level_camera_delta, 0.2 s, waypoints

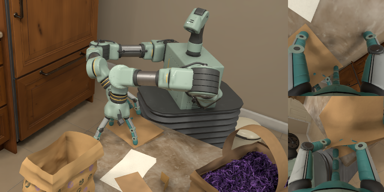R 42 783 1227, 69 63 -37, -54 78 31, 25, tips 0 -25 146, 17 8 145, -16 8 145. L -26 786 1080, -3 100 -2, -75 -4 -66, 142, tips 0 82 146, 71 -42 146, -71 -41 147. Camera 1711, 5 49 87, 99 -11 0

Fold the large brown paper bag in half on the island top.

R499500499500503500501t500505499i499501500m504500498 L500503499499500500500t500500500i499501500m502503501
